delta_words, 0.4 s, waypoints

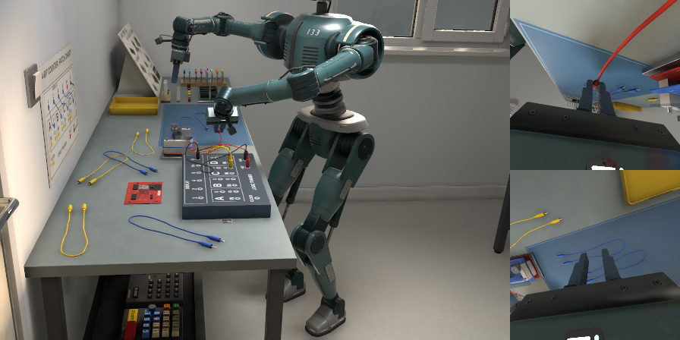R -300 445 2104, -17 99 -1, -5 0 100, 26. L -110 573 1878, -15 72 68, -97 1 -23, 10. Base. Camera 628, 1 36 93, 100 -4 0

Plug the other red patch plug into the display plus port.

R right 0 L right 5 up 98 near 56 tipnear 17 cw 13 tipright 2 close 9 B500500500
